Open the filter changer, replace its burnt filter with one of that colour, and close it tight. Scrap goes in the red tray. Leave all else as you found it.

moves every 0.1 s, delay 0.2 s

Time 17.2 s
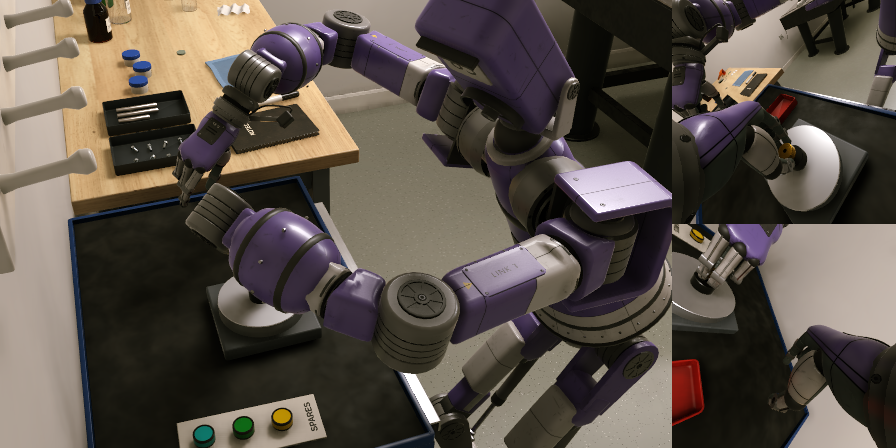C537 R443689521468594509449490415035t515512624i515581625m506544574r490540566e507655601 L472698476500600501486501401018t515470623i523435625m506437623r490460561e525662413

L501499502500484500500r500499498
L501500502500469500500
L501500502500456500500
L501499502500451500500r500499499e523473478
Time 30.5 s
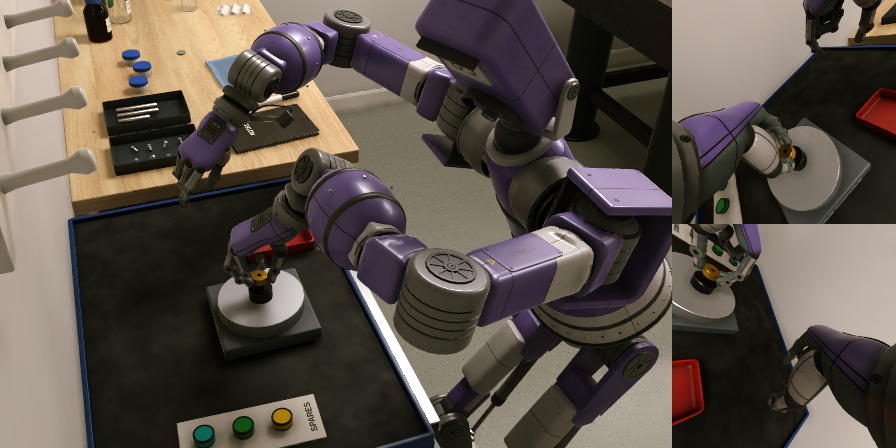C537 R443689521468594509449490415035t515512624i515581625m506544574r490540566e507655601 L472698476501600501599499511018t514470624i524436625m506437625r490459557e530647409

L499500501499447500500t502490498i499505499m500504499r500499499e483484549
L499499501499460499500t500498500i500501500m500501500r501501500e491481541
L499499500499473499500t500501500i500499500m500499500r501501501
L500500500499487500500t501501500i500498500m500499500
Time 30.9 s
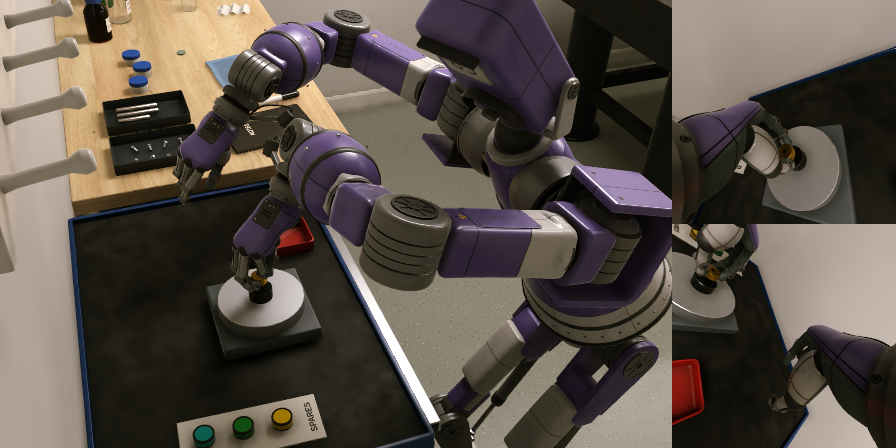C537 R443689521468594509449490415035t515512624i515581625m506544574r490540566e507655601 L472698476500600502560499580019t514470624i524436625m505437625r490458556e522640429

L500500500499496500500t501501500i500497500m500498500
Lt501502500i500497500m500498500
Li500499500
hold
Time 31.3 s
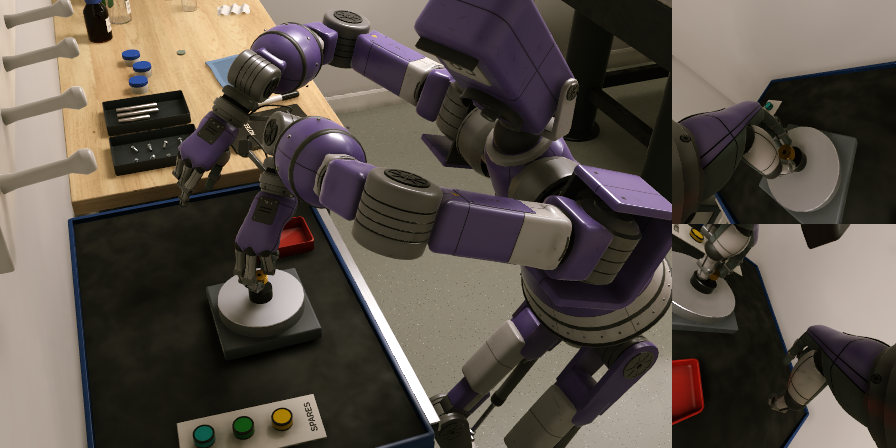C537 R443689521468594509449490415035t515512624i515581625m506544574r490540566e507655601 L472698476499600500539500592023t514473625i524434625m505435625r491459557e520638436

L500500500500504500500t500501500i500499500m500499500r500501503
L500500500500514500500m501498500r500501506e505494491
L500500500500527500500t501501500
L500500499500541500500r499500505
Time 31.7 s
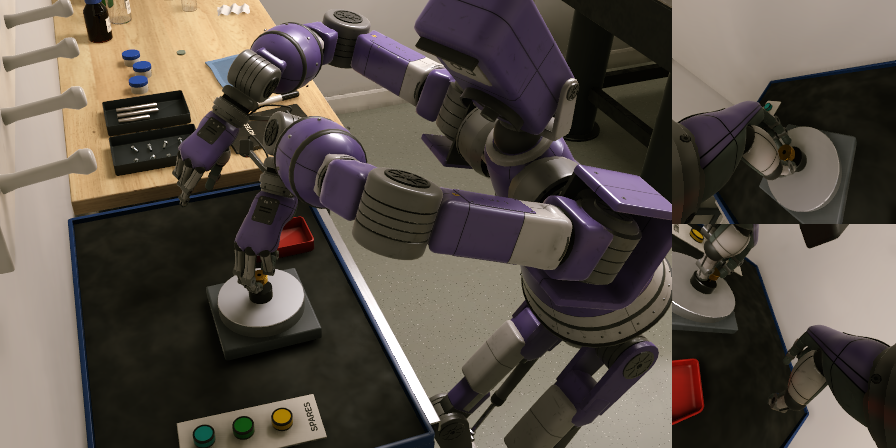C537 R443689521468594508449490415035t515512624i515581625m506544574r490540566e507655601 L472698476500600500547500588027t514474625i524432625m506433625r491460560e521637434

L500500499500552500500e519501457
L501500500500555500500r500500502
L501500500501556500500r500500501e524512454
L500500500501556500500
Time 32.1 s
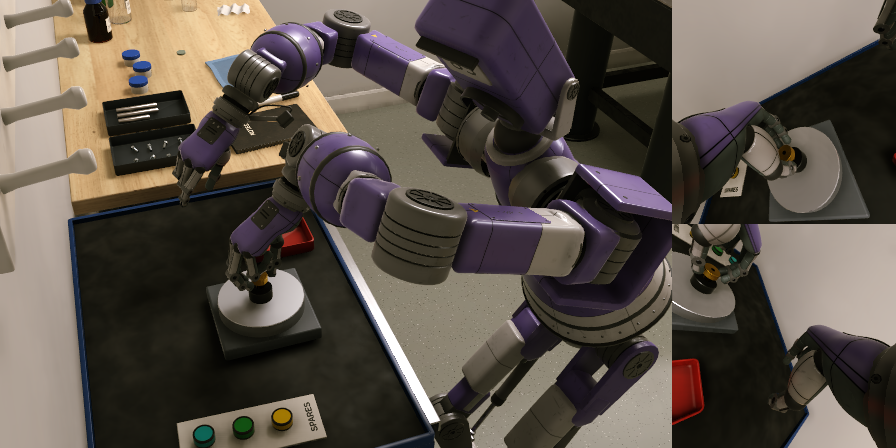C537 R443689521468594508449490415035t515512624i515581625m506544574r490540566e507655601 L472698476500600500589500546029t515475625i524432625m506432625r490460565e526637423

L500500499501556500500e522518464
L500500499501550500500
L499499500501547500500
L499500500501545500500
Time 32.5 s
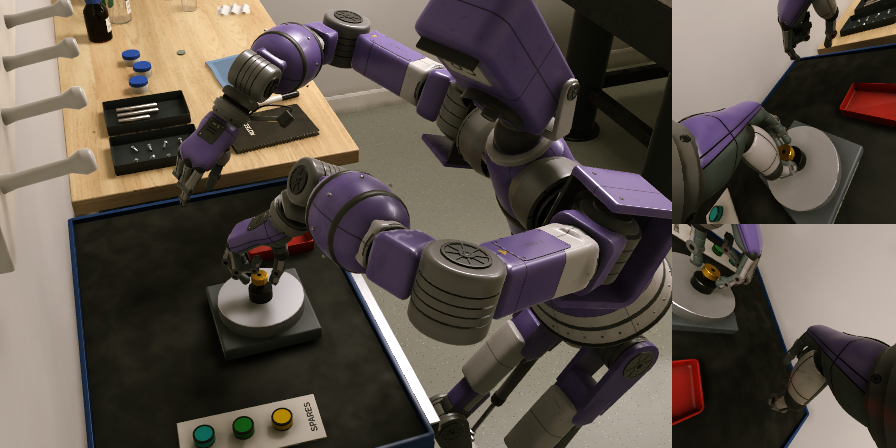C537 R443689521468594508449490415035t515512624i515581625m506544574r490540566e507655602 L472698476500600500595499467028t515475625i524432625m506432625r490460566e535643405

L499500500500545501500e494531498
Re499501499 L499501499500547501500t500495500i500504500m500504500e486537507
L499501500500550500500t500494500m500505500
L500502500500550500500t500494500i500504500
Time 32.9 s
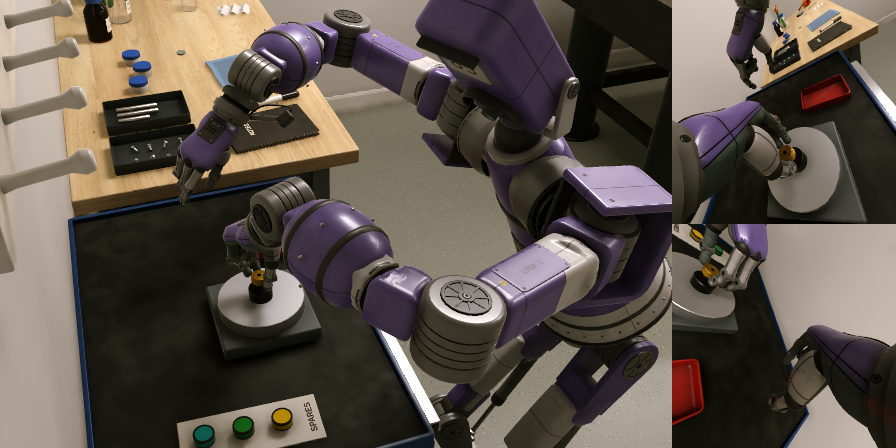C537 R443689521467594508449490415035t515512624i515581625m506544574r490540566e507655602 L472697476500600500554500416028t515475625i524432625m506432625r490460566e535653401

L500499501500540501500t500499500i500505500m500505500
L500500501500525500500t500494498i500502499m500502499
L500500500499502500500t500487496i499504499m500504498r500499498
L500500500499480500500t501480494i499506498m499505497r500500497
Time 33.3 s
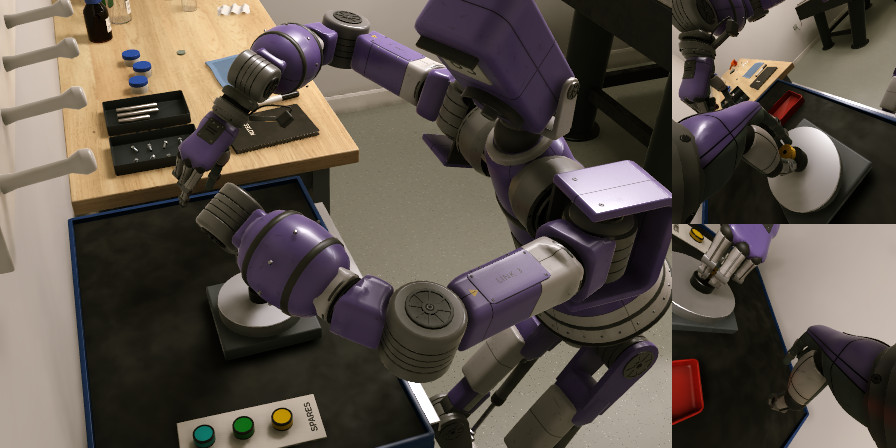C537 R443689521468594509449490415035t515512624i515581625m506544574r490540566e507656601 L472698476500600501494501400021t516473625i524437626m506437625r490460566e527663410

L500499500499462500500t500482495r500500497e520489475
L500499500500451500500t501484495r500500497
L500499501500450500500t502484495m500506498r500500497
L500499501500451500500t502482495i498507498m500507498
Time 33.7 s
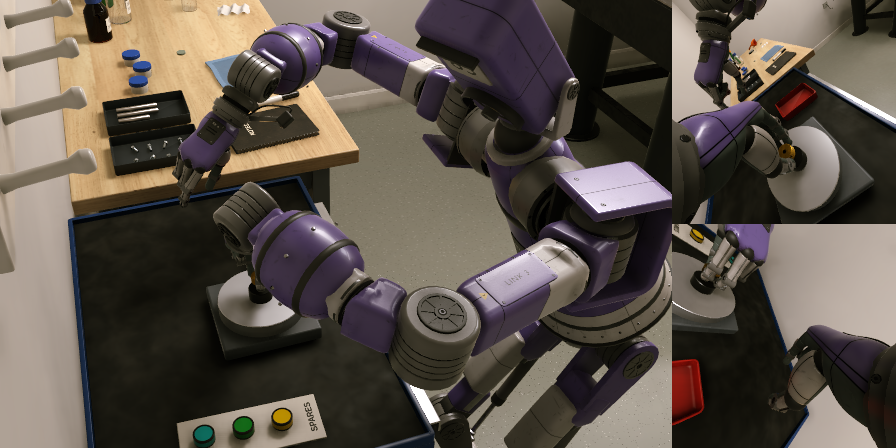C537 R443689521468594509449490415035t515512624i515581625m506544574r490540566e507656601 L472698476500600500529500404019t515470624i524437625m506437625r490460563e530661406

L500499501501452500500t503482495r500499497
L500499501501452500500e499487505
L500499501500451500500r500499497
L499499501500447500500
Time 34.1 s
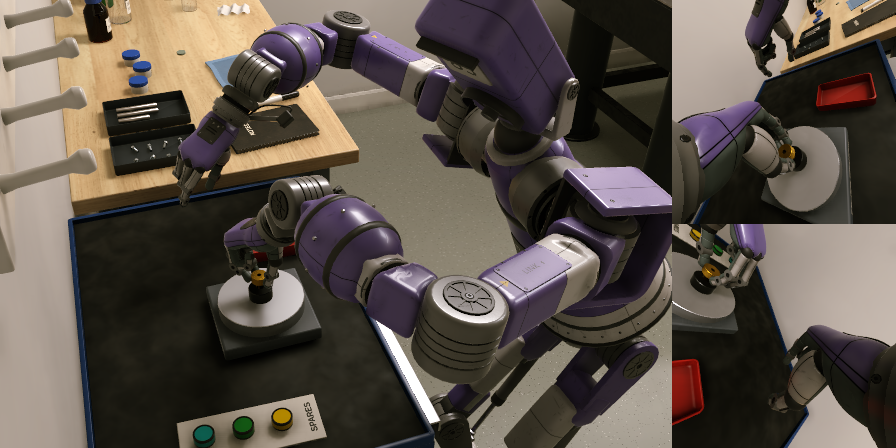C537 R443689521468594509449490415035t515512624i515581625m506544574r490540566e507656601 L472698476500600500589500454018t514470624i523437625m506437625r490459559e536652401

L499499501500444500500
L499499501500443499500r500499499e475481542
L499499500499442499500e475480549
L499499500499442499500e477484552
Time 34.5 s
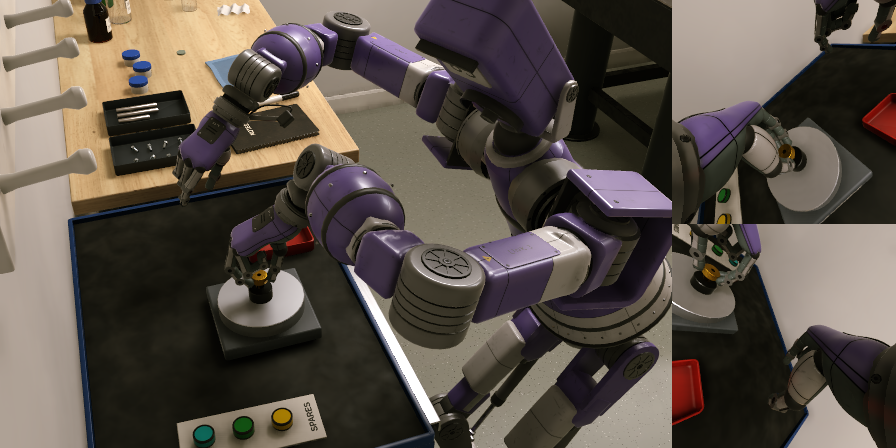C537 R443689521468594509449490415035t515512624i515581625m506544574r490540566e507656601 L472698476500600501598500521018t514470625i523437625m506437625r490458557e530648409

L500499500499448499500t502489497i500504499m500504498e483487547
L500499500499460499500t500498500i500501500m500501500e490486538
L500499500499474500500t500501500i500499500m500499500e496487526
L500499500499486500500t501501500i499498500m500499500
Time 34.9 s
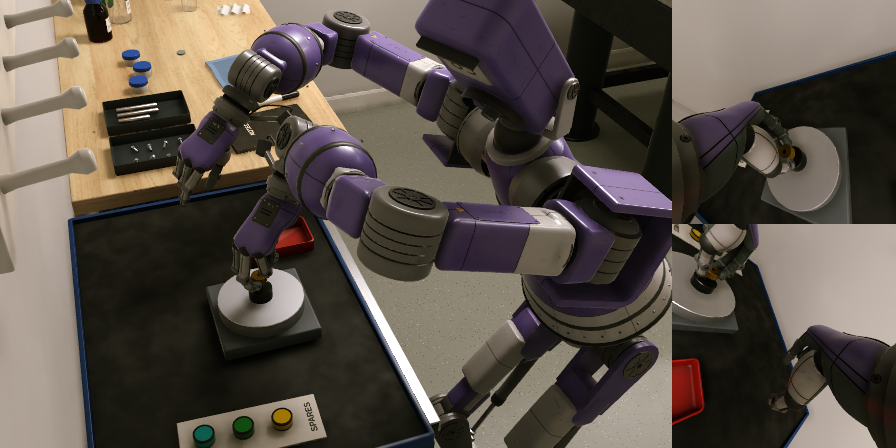C537 R443689521468594509449490415035t515512624i515581625m506544574r490540566e507656601 L472698476500600501550499587019t513471625i524437625m505436625r490457556e521639432

Lt501501500i500497500m500498500
Lt501502500i500497500m500498500
Lt501503500i500497500m500496500
Li500499500m500498500
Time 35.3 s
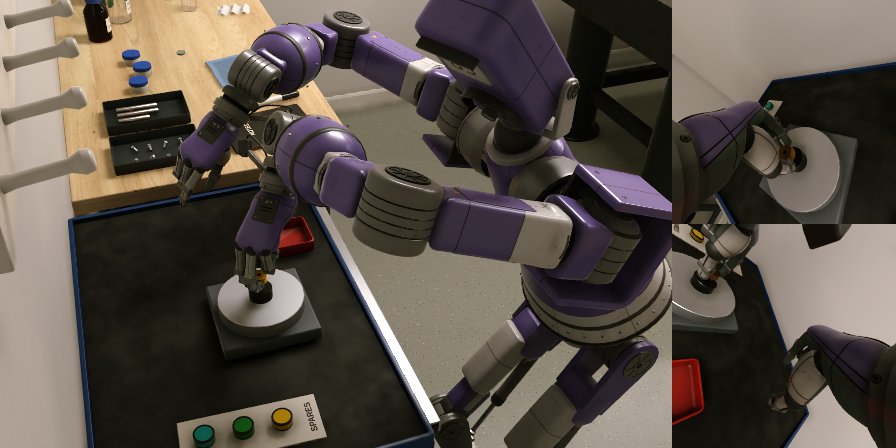C537 R443689521468594509449490415035t515512624i515581625m506544574r490540566e507656601 L472697476499600500539500592024t514473625i523434625m506434625r490457556e521637436

Li500499500r500501503
L500500500500504500500r500501505
L500500500500514500500m501500500r500501505
L500500500500527500500r500501506
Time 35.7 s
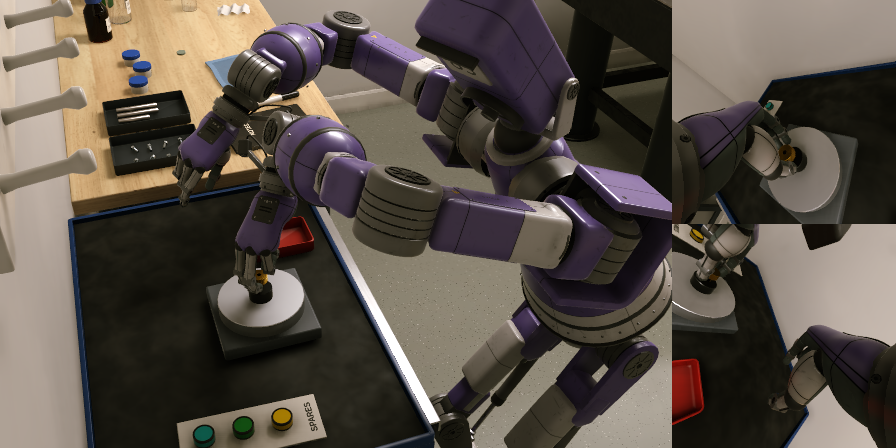C537 R443689521468594509449490415035t515512624i515581625m506544574r490540566e507656601 L472697476500600500539500592029t514475625i523432625m506432625r490458558e521637436

L500500500500541500500r500501505e514496468
L500500499500551500500t501499500
L500500499501555500500e523505453
L501500500501556500500
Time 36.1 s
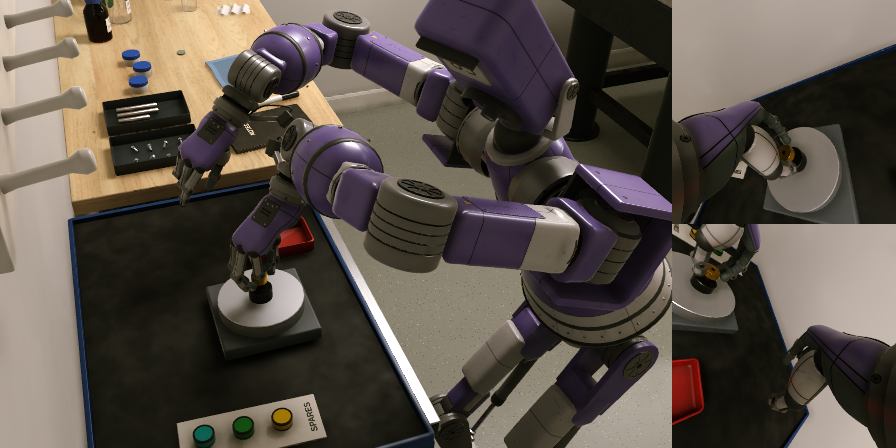C537 R443689521468594508449490415035t515512624i515581625m506544574r490540566e507656601 L472698476500600500577500563029t514476625i523432625m506432625r490460565e524636427

L501500500500556500500
L500500500500555500500e520517467
L499500500501550500500
L499500499501546500500
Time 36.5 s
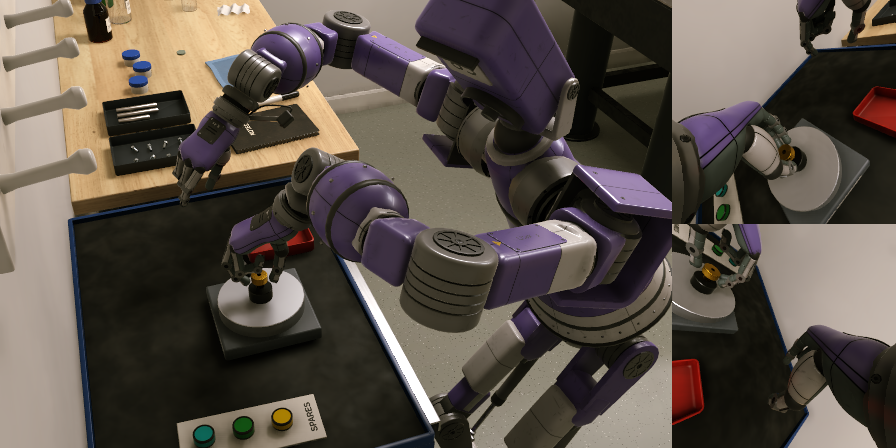C537 R443689521468594508449490415035t515512624i515581625m506544574r490540566e507656601 L472698476500600499599500486028t515475625i523432625m507432625r490460566e533641408

L499501499501545500500
L499500500501545500500e493533498
L499500500500546500500t500494500i500504500m500505500e486537507
L500501500500550500500t500493500i500505500
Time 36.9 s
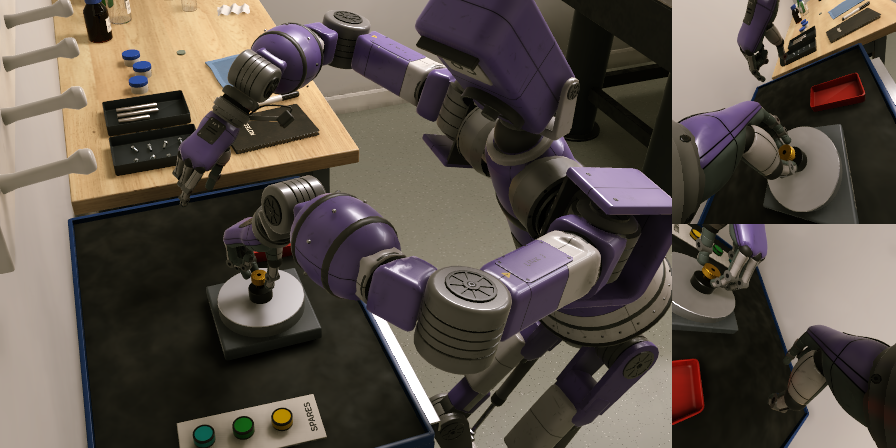C537 R443689521468594509449490415035t515512624i515581625m506544574r490540566e507656601 L472697476500600500567500426028t515475625i523432625m507432625r490460566e536649401

L500500500500549500500i500505500m500505500
L500502501500541500500t500496499i500501500m500501500
L500500501500525500500t500490497i500503499m500504498r500500499
L500500500500502500500t500483495i499506498m499506497r500500497
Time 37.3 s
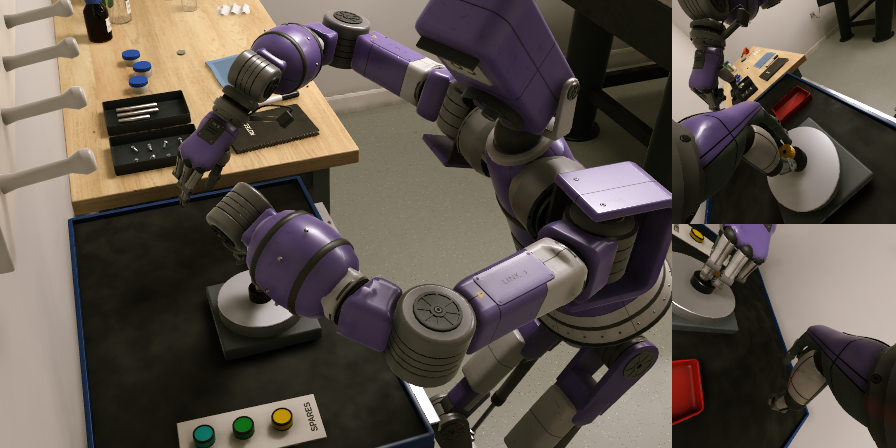C537 R443689521468594509449490415035t515512624i515581625m506544574r490540566e507656601 L472698476500600501505501400021t516472626i523436626m506436626r490460566e529662407

L500500500499480500500t500480494i499507498m499508497
L500500500499462500500r500500497e520488475
L499500501499451500500t500486496i499505499m500505498r500500497
L499500501500449501500t500484495i499506498m500506498
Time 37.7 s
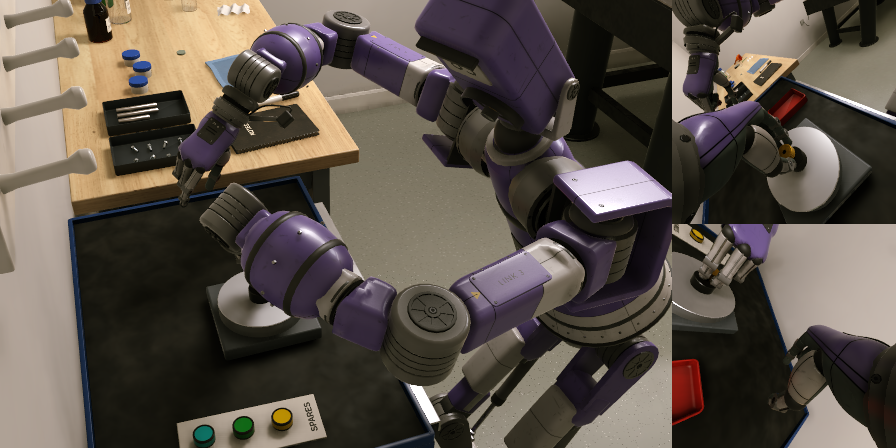C537 R443689521468594509449490415035t515512624i515581625m506544574r490540566e507656601 L472698476501600500511500401019t516470625i523437625m506437625r490460563e528663409

L500500500500451501500t501482494i499507498m500507497r500500497
L500500500501452500500t501480494m500508497r500499497
Re500500501 L499500500501452499500e497487506
L499500500500451499500r500499498
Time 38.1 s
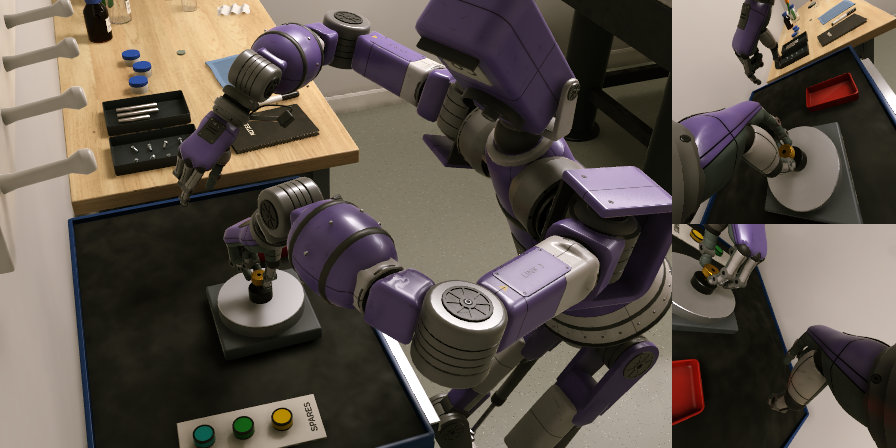C537 R443689521468594508449490415035t515512624i515581625m506544574r490540566e507656601 L472698476500600500574500433018t515470625i524437625m506437625r490459559e536654401

L499500501500447500500r500499498
L499500500500443500500
L499500500500444500500e476483540
L499500500499443500500e476483546
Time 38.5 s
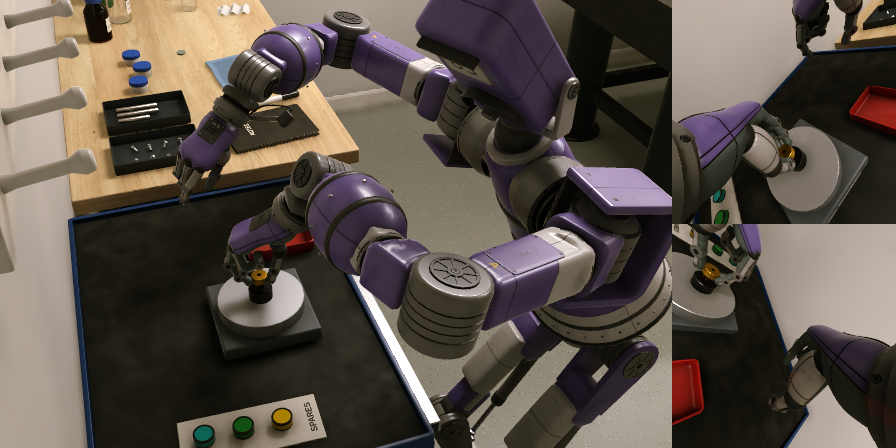C537 R443689521468594509449490415035t515512624i515581625m506544574r490540566e507656601 L472698476500600501600500501018t515470625i524437625m506437625r490458556e532648406

L499500500499443499500e478486549
L500500500500447499500t502488497i499504499m500505498e483487547
L500500500500459499500t500498500i500501500m500501500e491484538
L500499500499474499500t500501500i500499500m500499500e497486525
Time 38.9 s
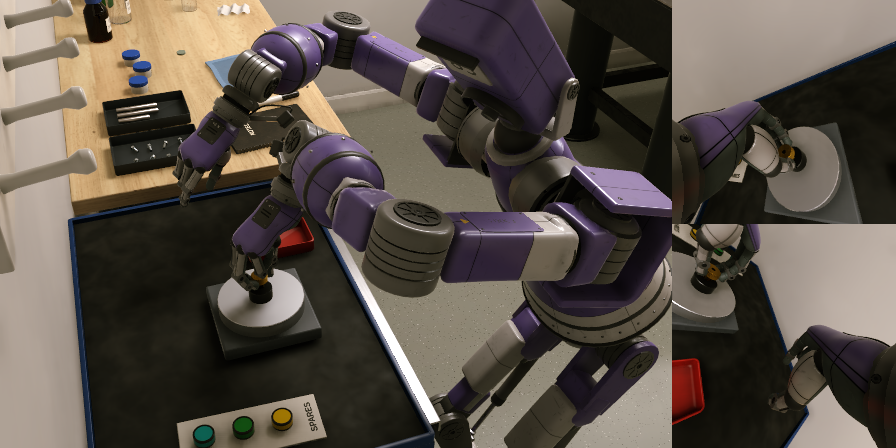C537 R443689521468594509449490415035t515512624i515581625m506544574r490540566e507656601 L472698476500600501567500574018t514470625i524437625m506437625r490458556e523642424

L500499500499487499500t500501500i500498500m500499500
L500500500500496500500t501501500i500497500m500498500
Lt501502500i500497500m500498500
Lt501504500i500497500m500496500
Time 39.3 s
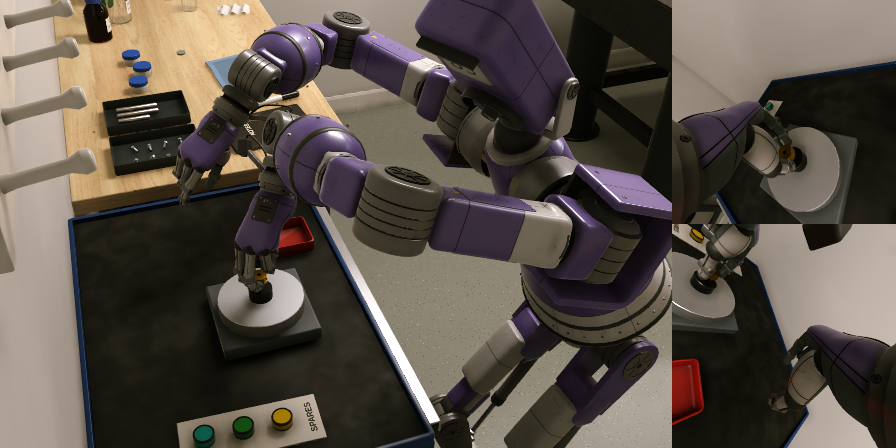C537 R443689521468594509449490415035t515512624i515581625m506544574r490540566e507656601 L472697476500600500539500592023t514472625i524435625m506435626r490458556e521637436

Li500499500m500498500
Li500499500r500501504
L500500500500504500500t500500499r500502506
L500500500500514500500r500502506
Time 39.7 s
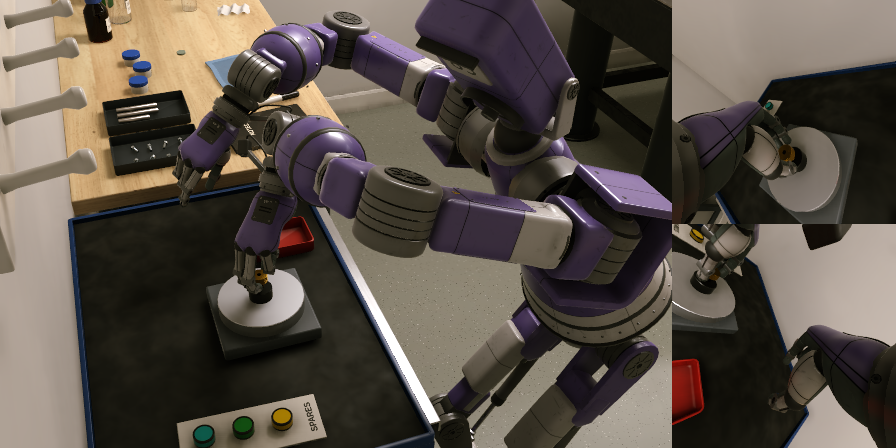C537 R443689521468594509449490415035t515512624i515581625m506544574r490540566e507656601 L472697476500600500539500592029t515476625i524432625m506432626r490458556e520637436

L500500500500526500500r500501506
L500500500500541500500e514495469
L501500499500552500500r500500503
L501500499500555500500t500499500e523505453
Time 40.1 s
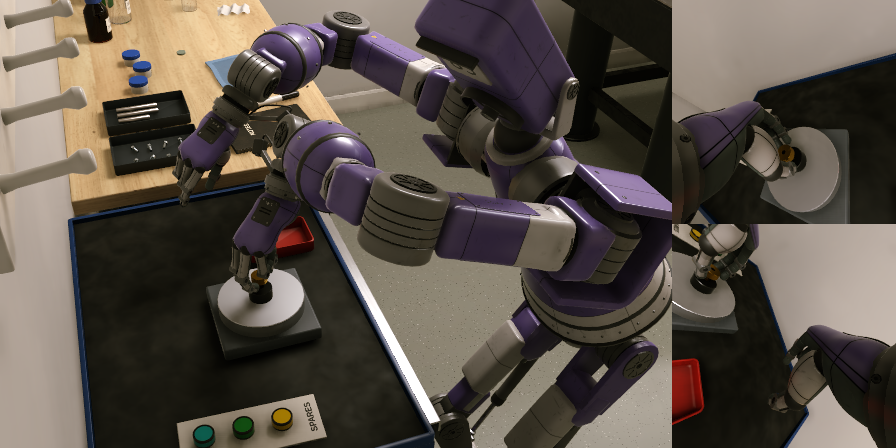C537 R443689521468594508449490415035t515512624i515581625m506544574r490540566e507656601 L472698476500600500571500571029t515476624i524432625m506432626r490460565e524636427

L500500500501557500500
L500500500501556500500e524517457
L500500499500554500500
L500499500501550500500
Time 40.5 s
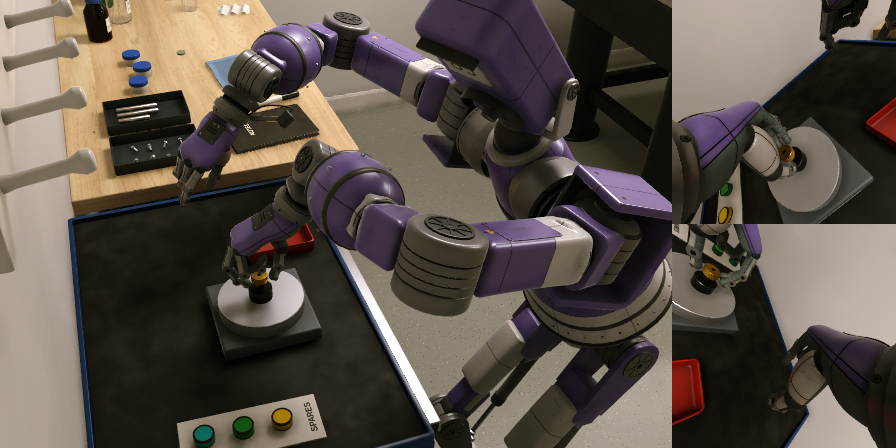C537 R443689521468594508449490415035t515512624i515581625m506544574r490540566e507656601 L472698476501600500600499506028t515475624i524432625m506432626r490460566e531639413

L499500500501547500500e509520483
L499500499501545500500
L499500499501545500500e494531498
L499501500501546500500t500496500i500504500m500505500e485540507
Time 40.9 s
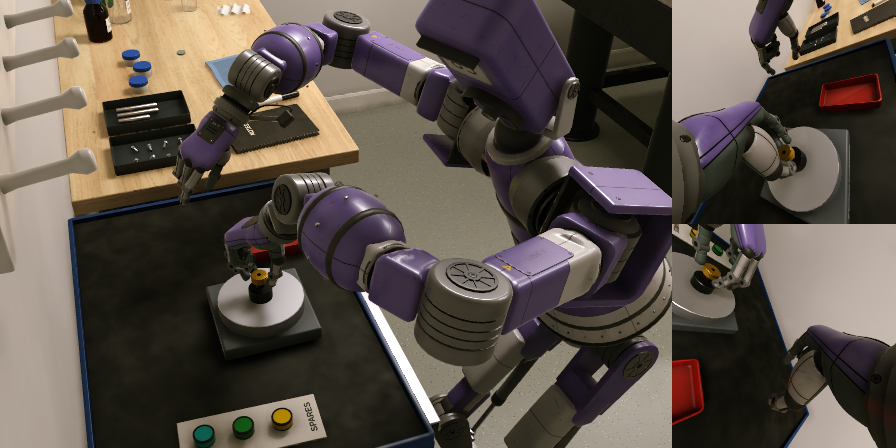C537 R443689521467594508449490415035t515512624i515581625m506544574r490540566e507656601 L472697476500600499579499438028t515475624i524432625m506432626r490460566e536647402

L500501500500550500500i500505500
L500500500500550501500t500496500i500505500m500506500
L500499501500541501500t500499500i500504500m500501499
L500500501500525500500t500495498i499502499m500503498
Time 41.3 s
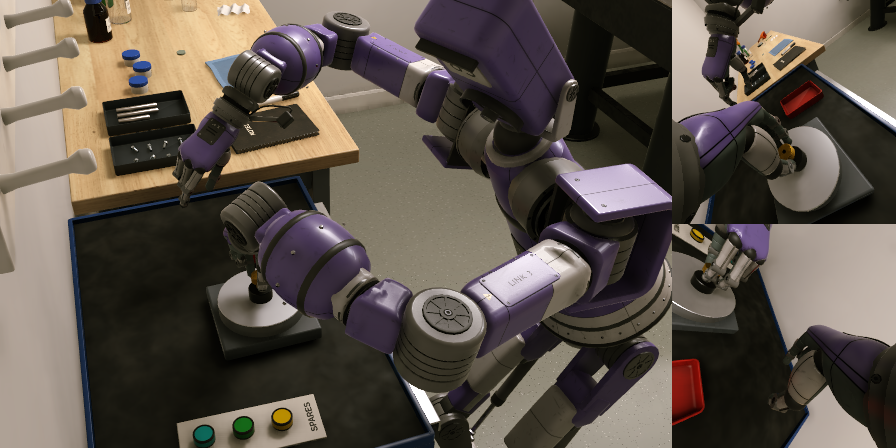C537 R443689521468594509449490415035t515512624i515581625m506544574r490540566e507656601 L472698476501600500521500402022t515472624i524435625m506435626r490460566e531661404

L500500500500501500500t501488497i499504499m500505498r500500497
L500500499499480500500t501481494i499506497m500507497e512494485
L500500499499461500500t501482495i499506498r500500497
L500500500500451500500i499507498m500508497r500500497
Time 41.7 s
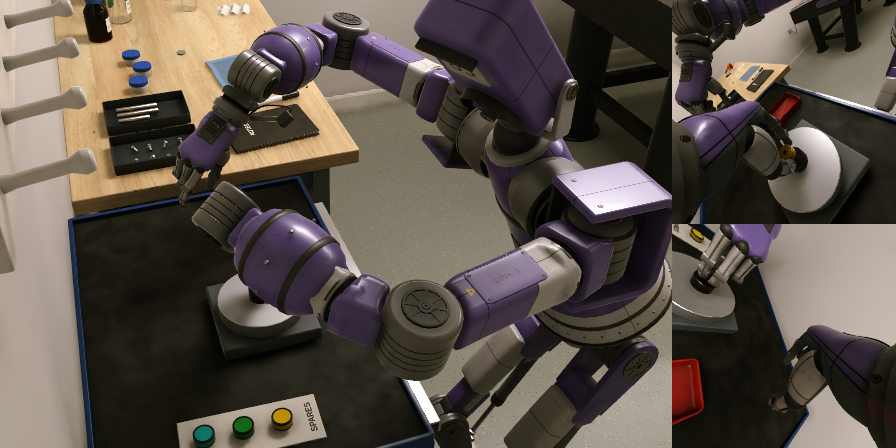C537 R443689521468594509449490415035t515512624i515581625m506544574r490540566e507656601 L472698476500600501499501400020t515472624i524437625m506437625r490460564e526664411

L500500500500451501500e520479480
L500500500500452500500r500500497
L500500501501453500500r500499497
Re499499500 L500500501501452500500e498486505
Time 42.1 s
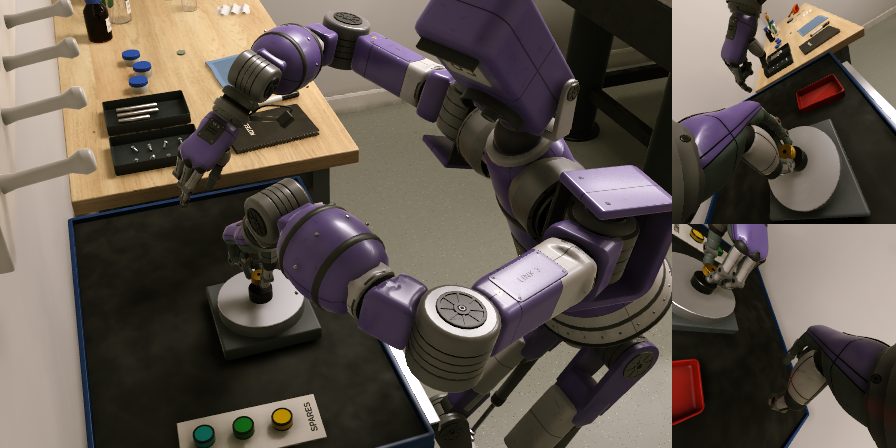C537 R443689521468594509449490415035t515512624i515581625m506544574r490540566e507656601 L472698476500600499561500421018t514470624i524437625m506437625r490460561e534657401

L500500500501452500500
L500500501500447499500t504484496m499509497r500499498
L500500501500443499500
L499500501500443500500e475484541
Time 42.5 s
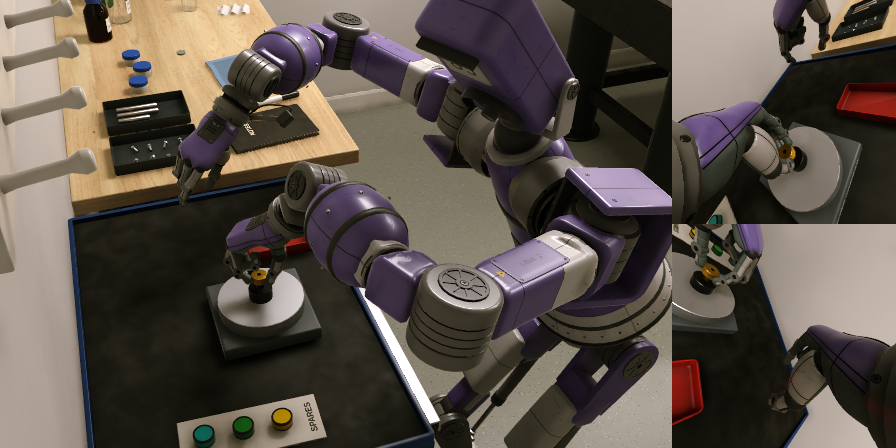C537 R443689521468594509449490415035t515512624i515581625m506544574r490540566e507656601 L472697476500600501598500480018t514470624i524437625m506437625r490459558e534650403

Re500497500 L499500500500443500500t503484495r500499499e476484546
L500500500499443499500e478486549
L500500501499447499500t502490497i499504499m500504498e483485548
L500500501499459499500t500498500i500501500m500501500r500501500e490485539
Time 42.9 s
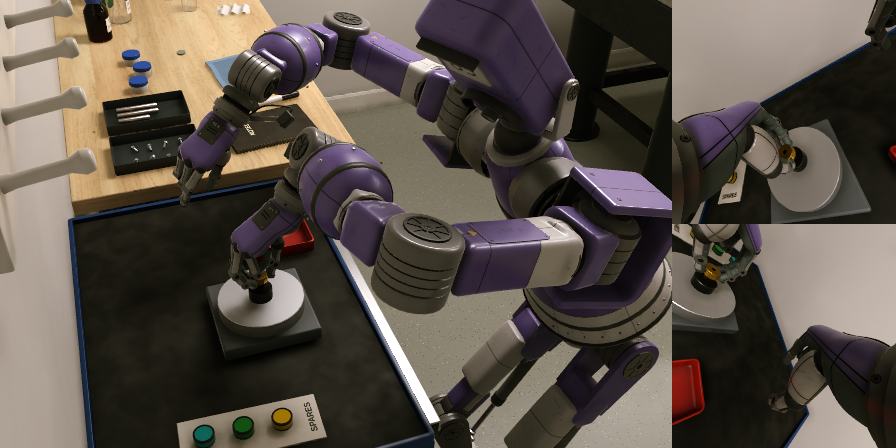C537 R443689521468594509449490415035t515512624i515581625m506544574r490540566e507656601 L472697476500600501581500559018t515471624i524437625m506438625r490458556e525643419

L500500501500472499500t500501500i500499500m500499500e495487529
L500500500500487500500t500501500i500498500m500499500
L500500500500496500500t501502500i500498500m500498500
Lt501502500i500497500m500498500
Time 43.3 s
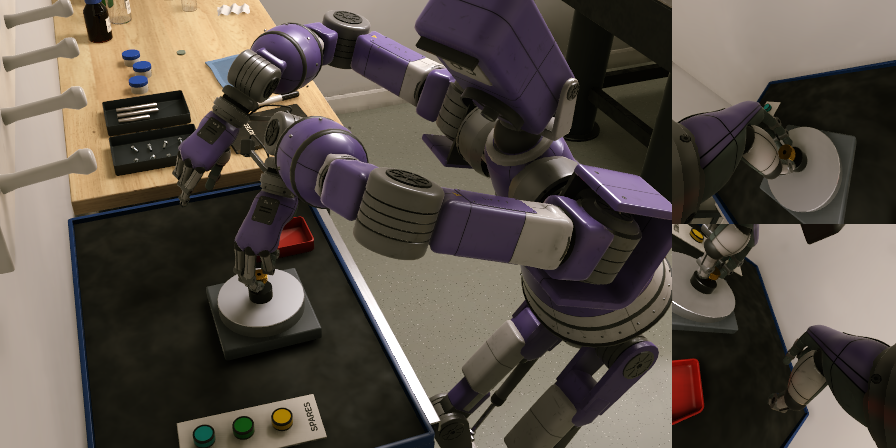C537 R443689521468594509449490415035t515512624i515581625m506544574r490540566e507656601 L472697476500600500540500592021t513473625i524436625m505436626r490458556e521638435

Lt501503500i500497500m500497500
Lm500497500r500500501
L500500501500504500500t500501500r500501505
L500500500500513500500i500499500r500501505
L500500499500526500500t500499500m501499500r500501506
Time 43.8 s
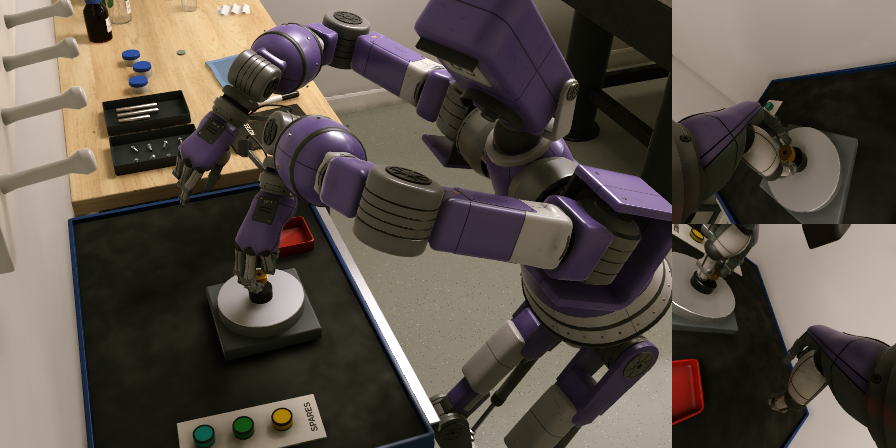C537 R443689521468594509449490415035t515512624i515581625m506544574r490540566e507656601 L472697476500600500539500592028t514476625i524433625m506433625r490458556e521637436

L500500499500541500500r500500505e514496467
L501500500500552500500r500500504
L501500500500557500500e523505453
L500500500501557500500
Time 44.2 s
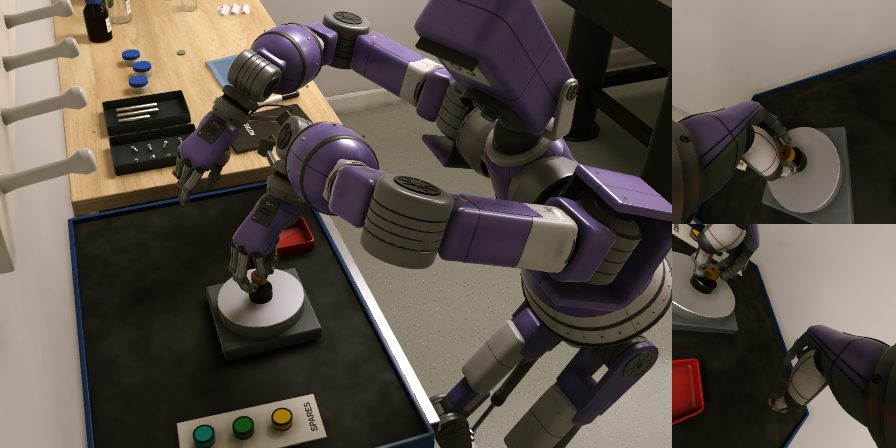C537 R443689521468594508449490415035t515512624i515581625m506544574r490540566e507656601 L472697476500600500570500572029t515475624i524432625m506432625r490460563e524636427

L500499500501557500500r500500501e524516458
L500500500501555500500
L500500500501550500500
L499500499501546500500
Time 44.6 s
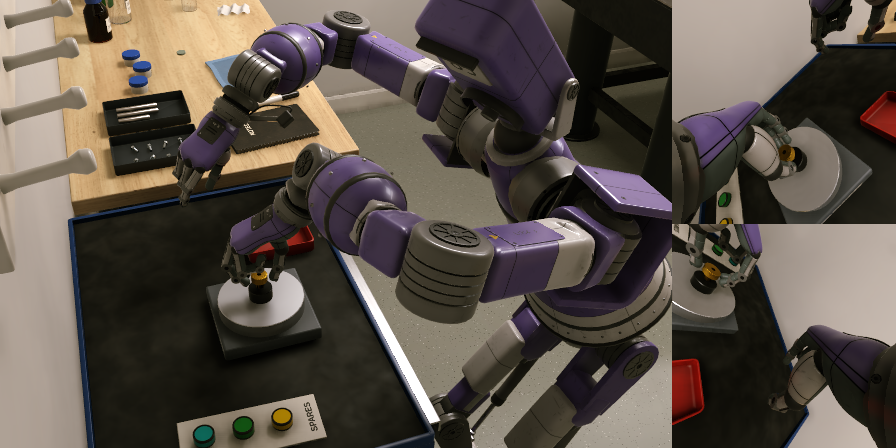C537 R443689521468594508449490415035t515512624i515581625m506544574r490540566e507656601 L472697476501600500600499496029t515475624i524432625m507431626r490460566e533640408

L499500499501546500500
L499500500501546501500
L499500500500546501500t500495500i500504500m500505500e485537508
L500501500500551500500t500494500i500505500
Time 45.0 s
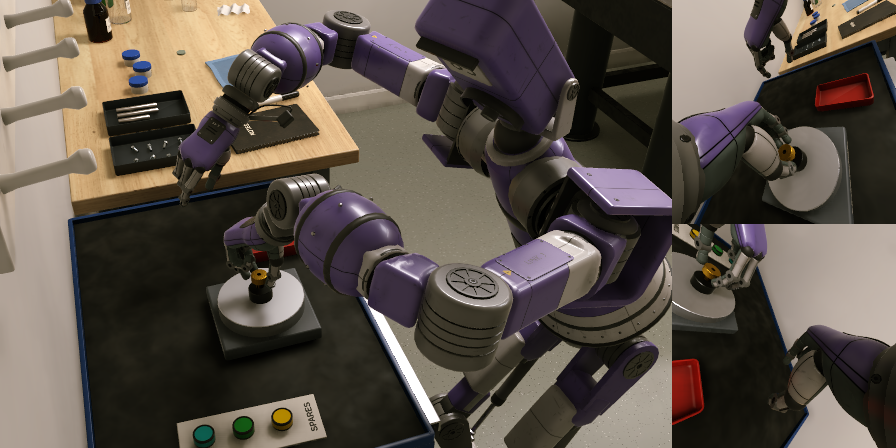C537 R443689521468594508449490415035t515512624i515581625m506544574r490540566e507656601 L472697476501600500573499432029t515475624i524432625m507431626r490460566e536650401

L500501500500550500500i500505500m500506500
L500500501500540501500t500498500i499500500m500501500
L500500501500524500500t501492498i499503499m500503498r500500499
L500500500499502500500t501485495i499506498m500505497r500500497e499496502
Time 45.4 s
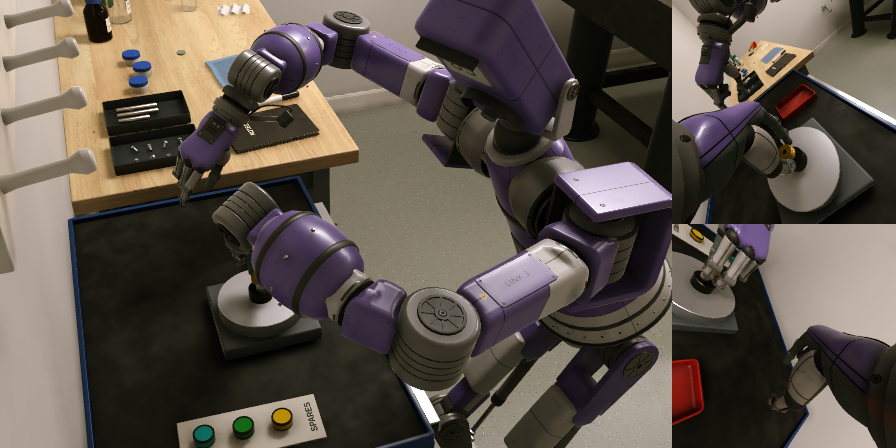C537 R443689521468594509449490415035t515512624i515581625m506544574r490540566e507656601 L472697476500600501511501401021t515472625i524436626m507436626r490460566e529663407

L500500500499480500500t501481494i499507498m499507497e510492486
L500500500499461500500r500500497
L500500500499451500500i499508498m499507498r500500497
L500500500500450501500
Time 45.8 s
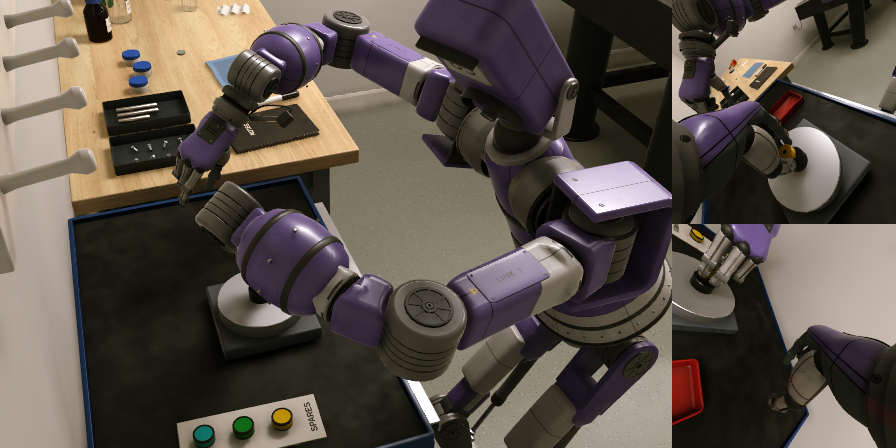C537 R443689521468594509449490415035t515512624i515581625m506544574r490540566e507656601 L472697476500600501504501400019t515471624i524437625m506437625r490459564e528662409

L500500500500453500500r500500497e514473490
L500499500501452500500
Re500500501 L500500501501452500500r500499497e498487505
L499500500500451500500
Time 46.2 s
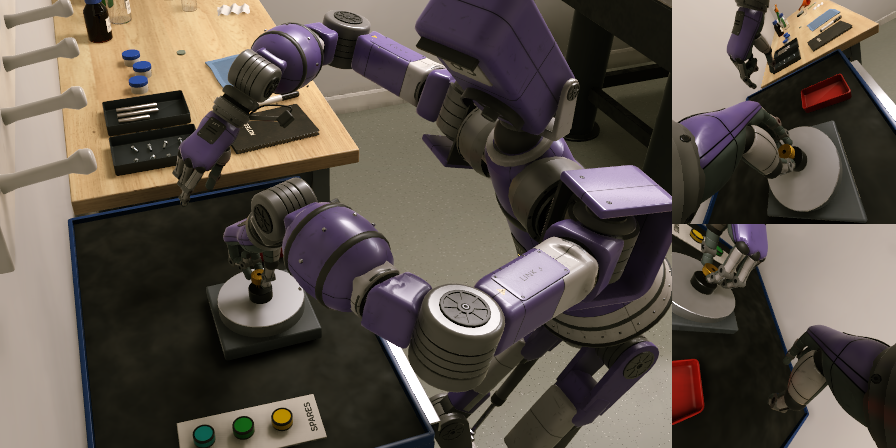C537 R443689521468594508449490415035t515512624i515581625m506544574r490540566e507656601 L472697476500600500568500427018t514470624i524437625m506437625r490459560e536654401

L499500500500447499500
L499500500500444499500t503483495m500508497r500499498
L499500500500444500500e476485539
L499499500500444500500e477481546
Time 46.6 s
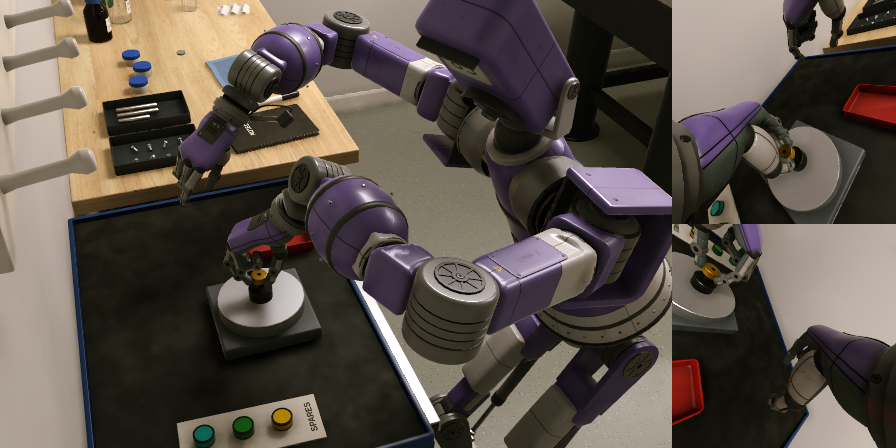C537 R443689521468594509449490415035t515512624i515581625m506544574r490540566e507656601 L472697476500600500600500491018t514470624i524437625m505437625r490458558e532648406

L500499500500443500500
L500500500499447500500t501489497i499504498m500504498e483487547
L500500500499460499500t500498500i500501500m500501500e491483539
L500499500500473499500t500501500i500499500m500499500e496485528
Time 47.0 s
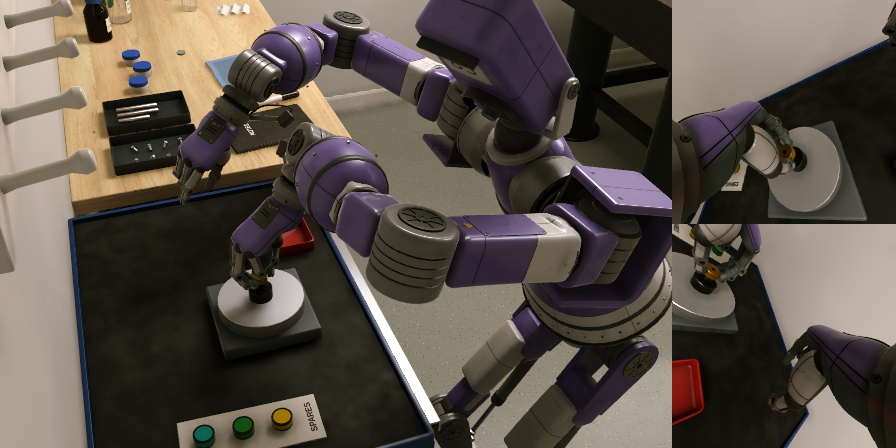C537 R443689521468594509449490415035t515512624i515581625m506544574r490540566e507656601 L472697476500600501574500568018t514470624i524438625m506437625r490458556e523642424

L500499500500488500500t500501500i500498500m500499500
Lt500502500i500498500m500498500
L500500500500500500500t500502500i500497500m500497500
Lt501503500i500497500m500497500
